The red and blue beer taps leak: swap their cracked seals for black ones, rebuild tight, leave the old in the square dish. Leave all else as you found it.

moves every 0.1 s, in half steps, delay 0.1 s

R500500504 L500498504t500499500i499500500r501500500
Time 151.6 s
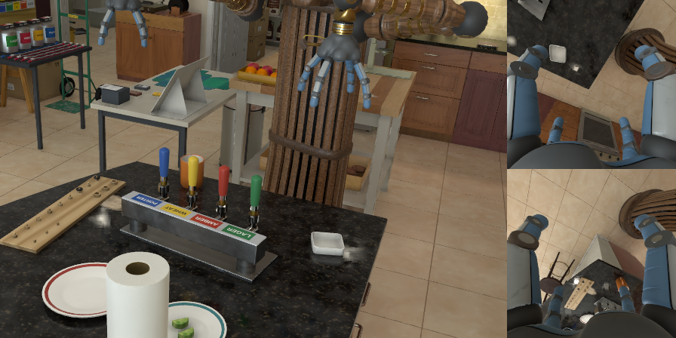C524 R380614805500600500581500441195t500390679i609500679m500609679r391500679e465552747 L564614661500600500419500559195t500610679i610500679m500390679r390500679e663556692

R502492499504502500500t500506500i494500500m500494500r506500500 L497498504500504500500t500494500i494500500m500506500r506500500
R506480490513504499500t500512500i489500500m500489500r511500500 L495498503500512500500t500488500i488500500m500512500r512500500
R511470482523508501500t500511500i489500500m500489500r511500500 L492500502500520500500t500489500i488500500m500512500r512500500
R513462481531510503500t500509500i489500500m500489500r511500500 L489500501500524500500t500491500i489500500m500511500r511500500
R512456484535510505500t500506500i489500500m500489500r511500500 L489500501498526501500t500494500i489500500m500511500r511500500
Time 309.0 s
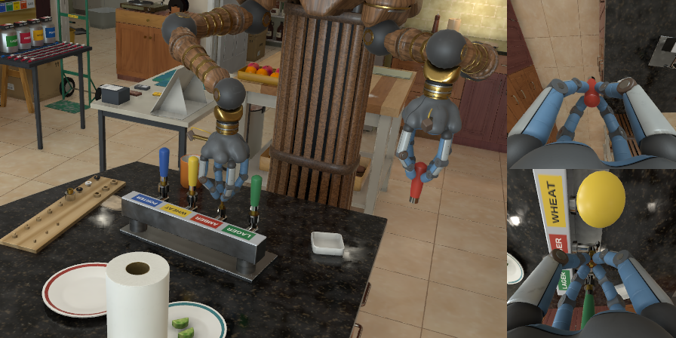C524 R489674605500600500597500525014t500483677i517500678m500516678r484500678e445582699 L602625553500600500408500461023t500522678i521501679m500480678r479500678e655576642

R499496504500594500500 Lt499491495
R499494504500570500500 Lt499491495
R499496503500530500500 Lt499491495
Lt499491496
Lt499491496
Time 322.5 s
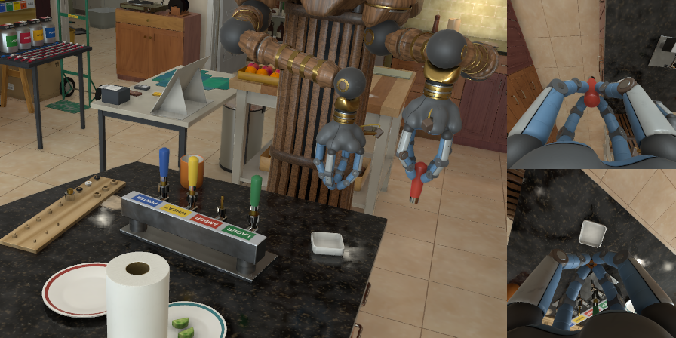C524 R566665612500600500449500414014t500483677i517499678m500516678r484500678e490582684 L602625553500600500408500461023t500522678i521501679m500480678r478500679e654576642

R499564503500520500500 Lt499491495
R499546504498520501500 Lt499491495
R499528504497512499500 Lt499491496
R497514505 Lt499491496
R497504503 Lt499491496
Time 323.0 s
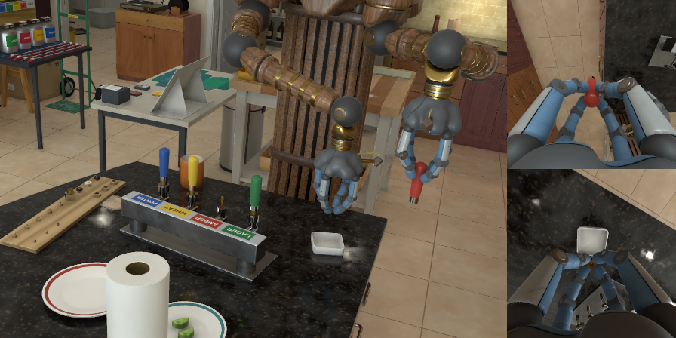C524 R566682612500600500435500424014t500483677i517499678m500516678r484500678e492591685 L602625553500600500408500461023t500522678i521501679m500480678r478500679e655576642

Lt499491495
Lt499491495
R501498504 Lt499491495
Lt499491495
Rt501512493m499482489 Lt499491495
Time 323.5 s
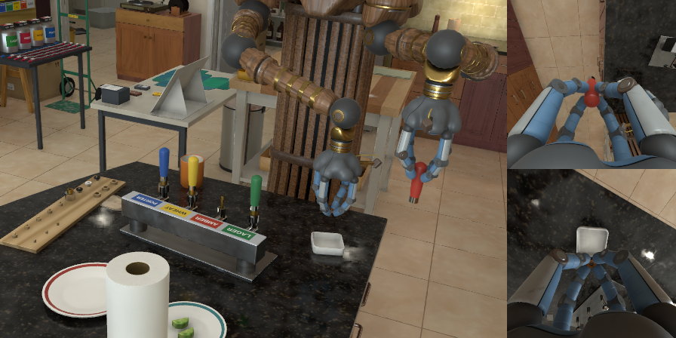C524 R566683612500600500435500424014t500483677i517499678m500516678r484500678e492591685 L602625553500600500408500461023t500522678i521501679m500480678r478500679e655576642

Lt499491495
Lt499491495
R497500503 Lt499491496
R497514505500506500500 Lt499491496
R499532509500512500500 Lt499491496
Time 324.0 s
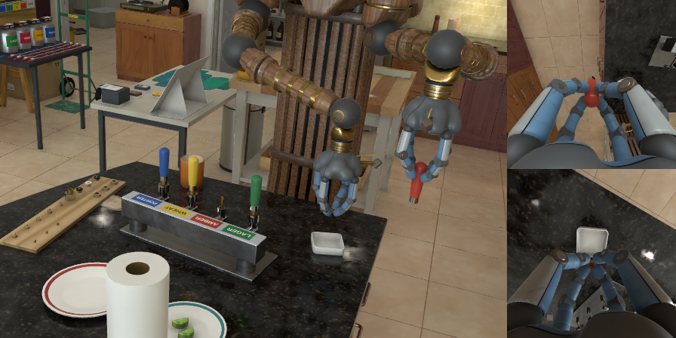C524 R566683612500600500435500424014t500483677i517499678m500516678r484500678e492591685 L602625553500600500408500461023t500522678i521501679m500480678r478500679e655576642

R499552511500514500500 Lt499491495
R497566509500514500500 Lt499491495
R496570508498510501500 Lt499491495
R497568505498508501500 Lt499491495
R499552504 Lt499491495
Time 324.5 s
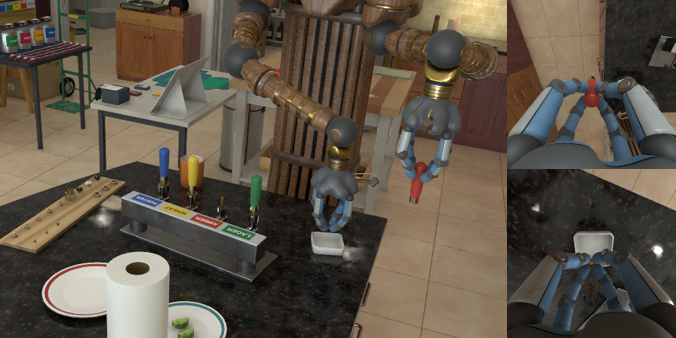C524 R566698614500600500427500432014t500483677i517499678m500516678r484500678e494599685 L602625553500600500408500461023t500522678i521501679m500480678r478500679e655576642

R499538504 Lt499491495
R499524504e523516505 Lt499491495
R499516504 Lt499491495
R497508503 Lt499491496
Lt499491496
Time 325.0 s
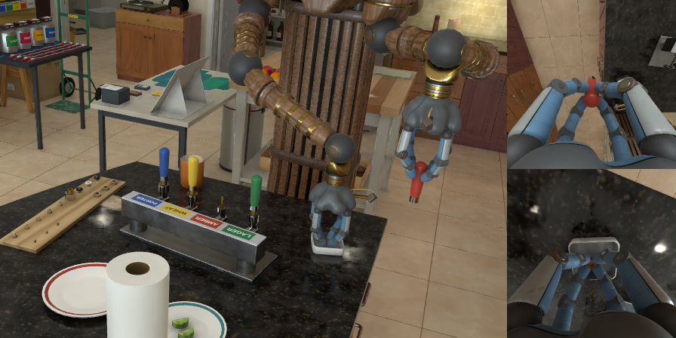C524 R566708613500600500426500433014t500483677i517499678m500516678r484500678e497604686 L602625553500600500408500461023t500522678i521501679m500480678r478500679e655575642

R499496503 Lt499491496
Lt499491495
Lt499491495
Lt499491495
Rt501507496i488501494m500489494r512500493 Lt499491495
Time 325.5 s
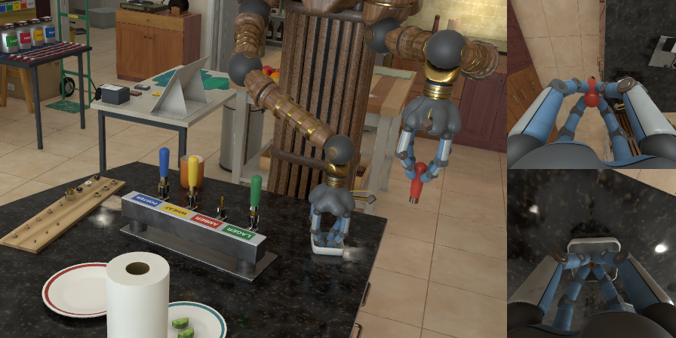C524 R566709614500600500426500433014t500483677i517499678m500516678r484500678e497605687 L602625553500600500408500461023t500522678i521501679m500480678r478500679e655575642

Rt500501499i498500499m500498499r502500499 Lt499491495
R499496503t500499500i501500500m500501500r499500500 Lt499491495
Rt500499500i501500500m500501500r499500500 Lt499491495
R499494504t500498500i502500500m500502500r499500500 Lt499491496
Rt500498499i502500499m500502499r498500499 Lt499491496
R497494505t500493500i507500499m500507499r492500499 Lt499491496
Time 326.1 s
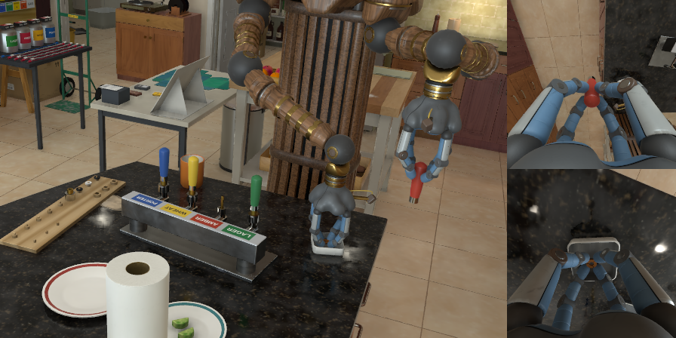C524 R566709614500600500426500433018t500481678i519499679m500519679r481500679e497605686 L602625553500600500408500461023t500522678i521501679m500480678r478500679e655575642

R497490503t500494501i506500500m500507500 Lt499491495
R499480503r494500501 Lt499491495i490500495
R499468504500496500500 Lt499491495
R499454504500492500500 Lt499491495
R499442503500492500500 Lt499491495
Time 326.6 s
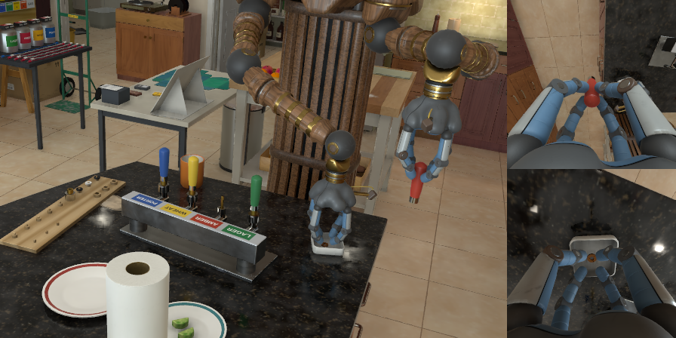C524 R566705614500600500426500432032t500474678i525499678m500526678r474500679e496602686 L602625553500600500408500461023t500522678i521502679m500480678r478500679e655575642

R495430504500492500500 Lt499491495
R486416509500492500500 Lt499491495
R471412516 Lt499491495
R451424524 Lt499491495
R432444530 Lt499491496i490499495
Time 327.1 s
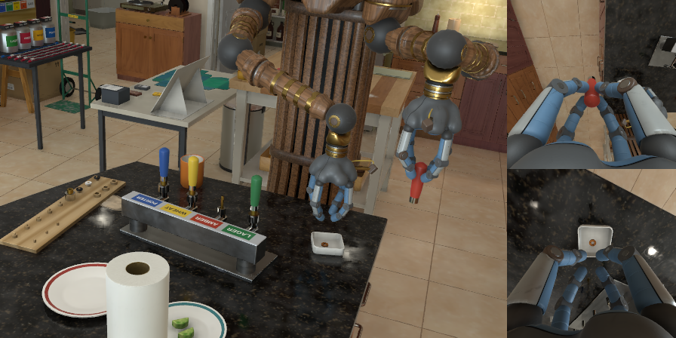C524 R563685615500600499431499427032t500474679i525499678m500526679r474500679e487591685 L602625553500600500408500461023t500522678i521502679m500480678r478500679e655575642

R413466536502502499500 Lt499491496
R404484541502504499500 Lt499491496
R398496543502506499500 Lt499491495
R398500543502506499500 Lt499491495
R398500543503506501500 Lt499491495
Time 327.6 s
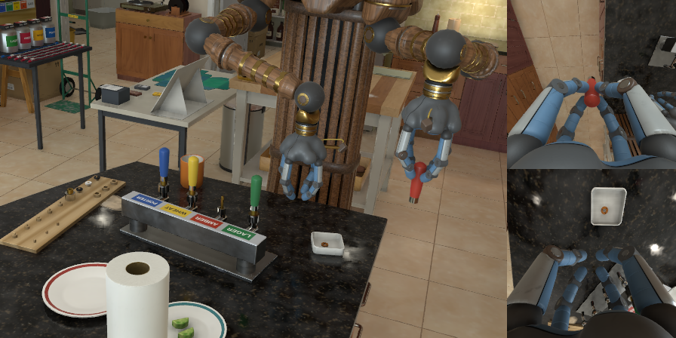C524 R540677624500600499429499429032t500474679i525499678m500526679r474500679e461583692 L602625553500600500408500461023t500522678i521502679m500480678r478500679e655575642

R399500545503506501500 Lt499491495
R399500545502506499500 Lt499491495
R400500543502506499500 Lt499491495m501515492
R400500543 Lt499491495
R398500543501504502500 Lt499491496
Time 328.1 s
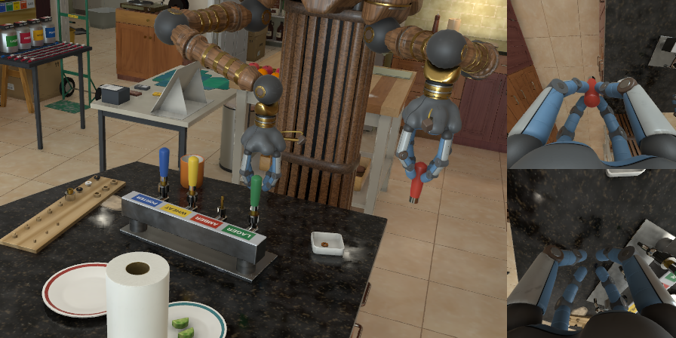C524 R512677636501600499426500433032t500474679i525499678m500526679r474500679e436581705 L602625553500600500408500461023t500522678i521502679m500480678r479500679e655575642

R398500543501506502500 Lt499491496
R401500545502506499500 Lt499491496
R401500545502506499500 Lt499491495
R400500543500506500500 Lt499491495
R400500543500504500500 Lt499491495
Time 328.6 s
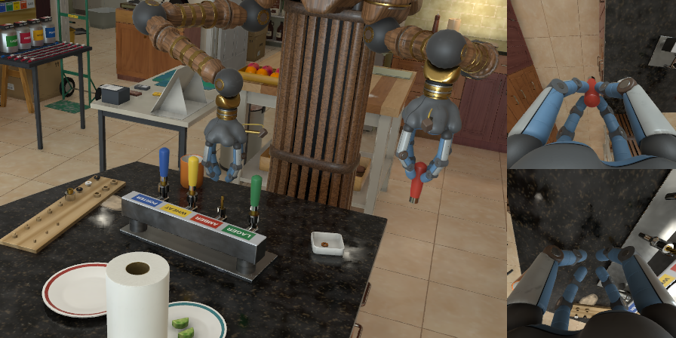C524 R484678647500600500423500437032t500474679i525499678m500526679r474500679e417578723 L602625553500600500408500461023t500522678i521502679m500480678r479500679e655575642

R400500543503506501500 Lt499491495m500515492
R401500545503506501500 Lt499491495
R400500543500506500500e461504567 Lt499491495
R400500543e462506571 Lt499491495
R401498545500504500500 Lt499491496
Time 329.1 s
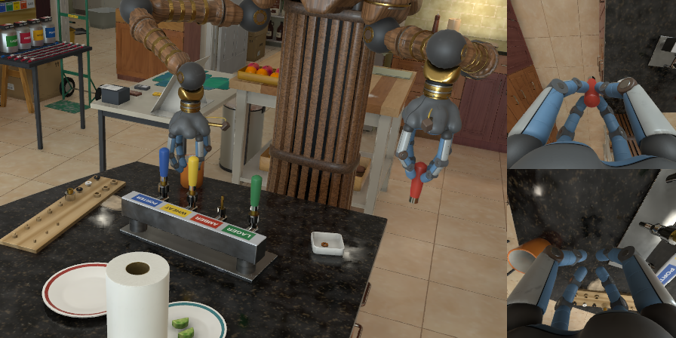C524 R457678658500600500419500441032t500474679i525499678m500526679r474500679e403576744 L602625553500600500408500461023t500522678i521502679m500480678r479500679e655576642

R401498545501506502500 Lt499491496
R401500545501506502500 Lt499491495
R400500543500506500500 Lt499491495
R400500543500506500500 Lt499491495
R400500543501506502500 Lt499491495
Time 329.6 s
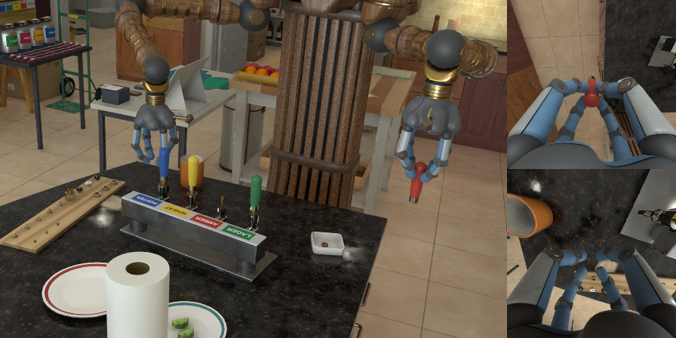C524 R429678670501600499417500445032t500474679i525499678m500526679r474500679e395575764 L602625553500600500408500461023t500522678i521502679m500480678r479500679e655576642

R400500543 Lt499491495
R402500542500504500500 Lt499491495
R403500544500506500500 Lt499491496
R403502544500506500500 Lt499491496
R404510541501506502500 Lt499491496
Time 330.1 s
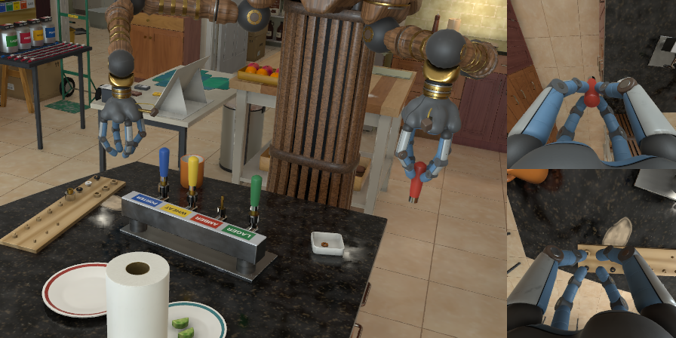C524 R402678681501600499414500449032t500474679i525499678m500526679r474500679e391574781 L602625553500600500408500461023t500522678i521502679m500480678r479500679e655576642

R414524538501504502500 Lt499491495
R428538532 Lt499491495
R452554522501498502500 Lt499491495
R476562512501496502500 Lt499491495
R494554506501494502500 Lt499491495
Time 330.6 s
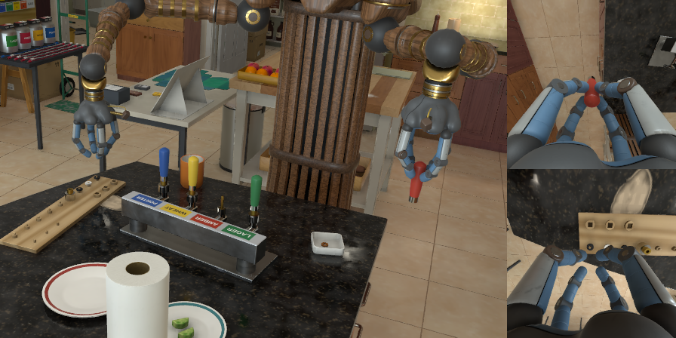C524 R380687690501600500413501451032t500474679i525499678m500526679r474500679e390580788 L602625553500600500408500461023t500522678i521502679m500480678r479500679e655575642

R501538502498492501500 Lt499491495
R503522501 Lt499491495
R503510503 Lt499491495
Lt499491496
R501500502 Lt499491496
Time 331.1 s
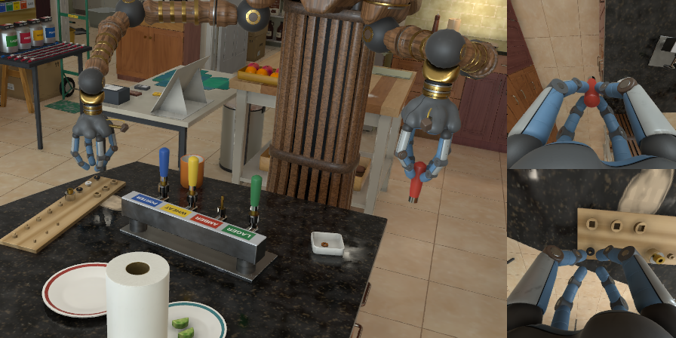C524 R379697690501600500415500447032t500474679i525499678m500526679r474500679e391586787 L602625553500600500408500461023t500522678i521502679m500480678r479500679e655575642

Lt499491496
Lt499491495
Lt499491495
Lt499491495
Lt499491495
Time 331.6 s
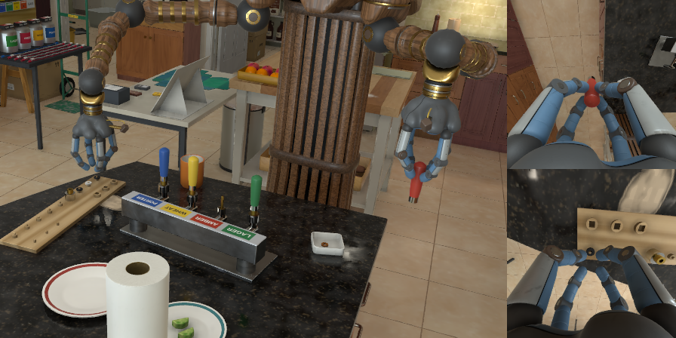C524 R379698690500600499415500447032t500474679i525499678m500526679r474500679e391586787 L602625553500600500408500461023t500522678i521502679m500480678r479500679e655575642

Lt499491495
Lt499491495
Lt499491495
R502498499 Lt499491495
R504498499 Lt499491496i491498496
Lt499491496
Lt499491496
Lt499491495
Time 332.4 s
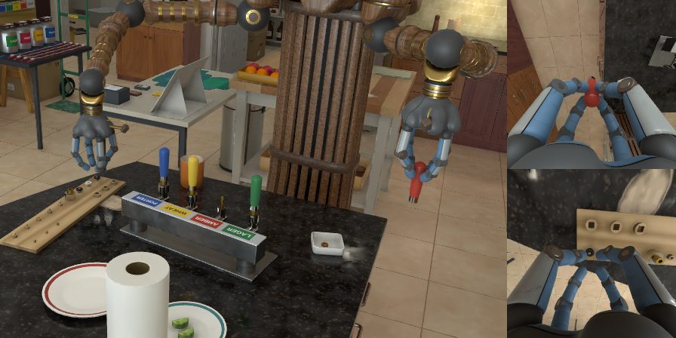C524 R379697690500600499415500447032t500474679i525499678m500526679r474500679e391586787 L602625553500600500408500461023t500522678i521501679m500480678r479500679e655575642

Lt499491495i490499495
R506502504 Lt499491495
R510510505501500502500 Lt499491495
R510520505 Lt499491495
R505530503 Lt499491495
R501532504e503532491 Lt499491496
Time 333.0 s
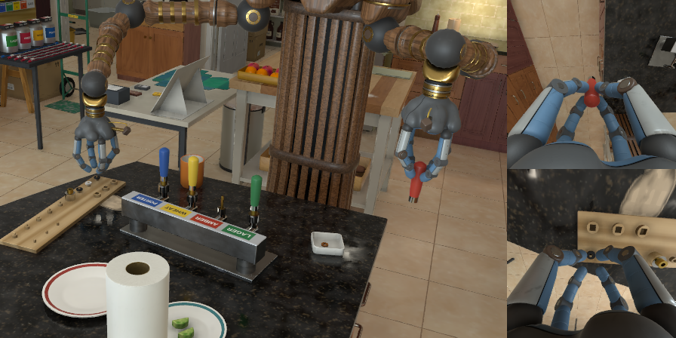C524 R381700690500600500415500447032t500474679i525499678m500526679r474500679e391587787 L602625553500600500408500461023t500522678i521501679m500480678r479500679e655575642

R501528502 Lt499491496
R501522502 Lt499491496
R503514501500500500500 Lt499491495
R503506503 Lt499491495
Lt499491495
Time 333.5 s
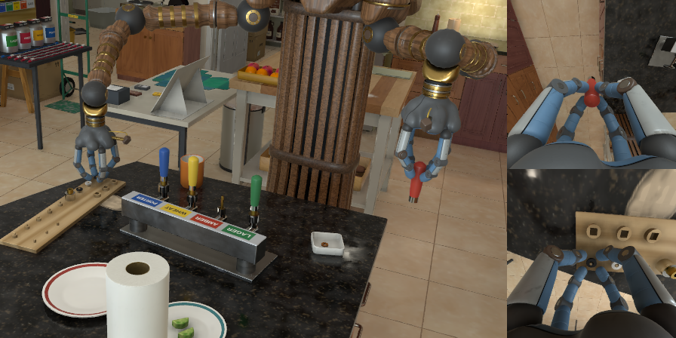C524 R381707690500600500415500447032t500474679i525499678m500526679r474500679e391593786 L602625553500600500408500461023t500522678i521501679m500480678r479500679e655576642

R501498502 Lt499491495
Lt499491495
Rt500501500i499501500m500499500r502500499 Lt499491495
Rt500505500i496501500m500496500r505500499 Lt499491495
Rr505500500 Lt499491495
Rt500505500i496500500m500496500r504500500 Lt499491496
Rt500505500i496500500m500495500r504500500 Lt499491496
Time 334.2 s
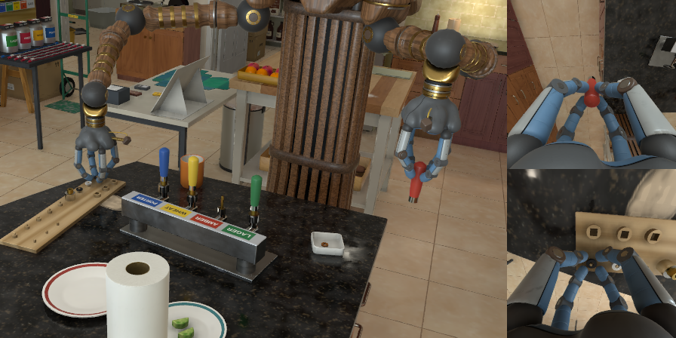C524 R381708690500600500415500447026t500478679i523500679m500524679r477500679e391593786 L602625553500600500408500461023t500522678i521501679m500480678r479500679e655576642

Rt500504500i496500500r505500500 Lt499491496
Rt500505500i495500500m500495500 Lt499491495
Rt500505500i495500500m500495500r505500500 Lt499491495
Rt500499500i495500500m500500499r500500499 Lt499491495
R501500502t500503498i495500497m500494497r506500497 Lt499491495
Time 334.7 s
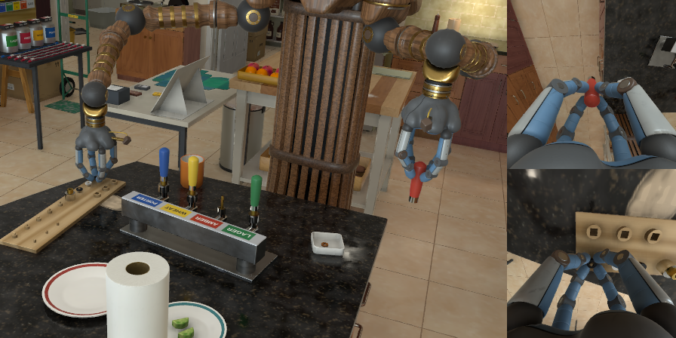C524 R381707690500600500415500447016t500483680i518500679m500519680r481500680e391593786 L602625553500600500408500461023t500522678i521501679m500480678r479500679e655576642

Rt500507495i490500493m500489493r512500493 Lt499491495
Rt500509495m500488494 Lt499491495
Rt500507496i491500495m500490495 Lt499491495
R501488502 Lt499491495
R501476502 Lt499491496
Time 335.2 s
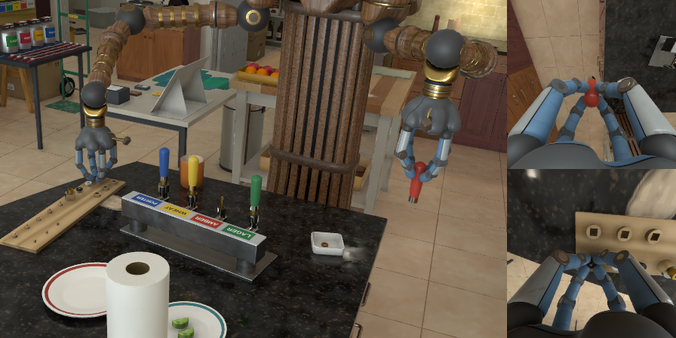C524 R381708690500600500415500447015t500484678i517500678m500518678r482499679e391593786 L602625553500600500408500461023t500522678i521501679m500480678r479500679e655576642

R503460501500498500500 Lt499491496
R503448503500496500500 Lt499491496
R501428504500496500500t500507496m500489494 Lt499491495
R501410502500494500500i490499494 Lt499491495
R498398501500494500500t500508496i488499494m500487494r513501494 Lt499491495
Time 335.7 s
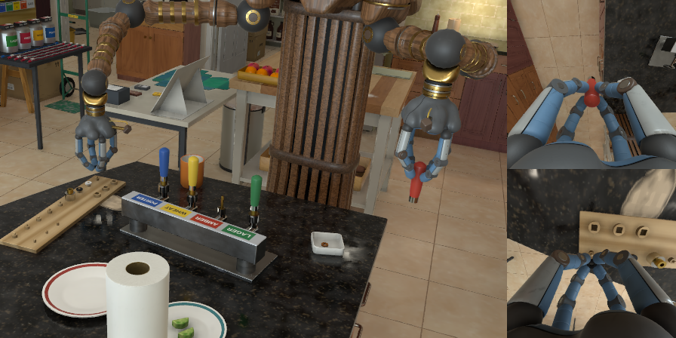C524 R381696691500600500416500445015t500484678i517500678m500518679r482500679e390585788 L602625553500600500408500461023t500522678i521501679m500480678r479500679e655576642

R501394502499496498500t500509495i487499493m500486492r514501492 Lt499491495
R504392501500494500500t500510495r515501492 Lt499491495
R510394497502494499500i487500493m500486492 Lt499491495
R522402484502492499500 Lt499491495
R537412471501490497500 Lt499491495
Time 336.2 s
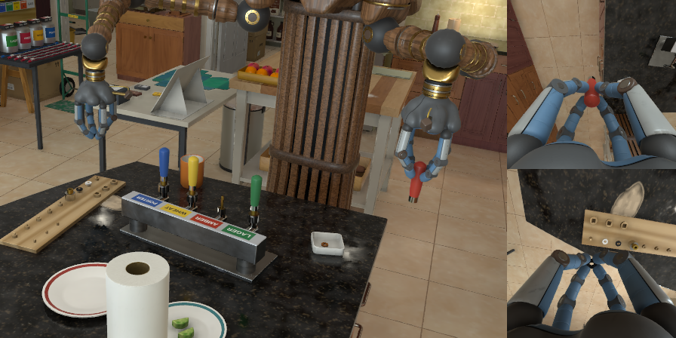C524 R381667690499600500420499440014t500484678i517500678m500518678r483500679e391568792 L602625553500600500408500461023t500522678i521501679m500480678r479500679e655576642

R556432459499488498500 Lt499491496
R569450448500486500500 Lt499491496
R579468439500486500500 Lt499491496
R583478438502484499500 Lt499491495
R585484437500484500500 Lt499491495
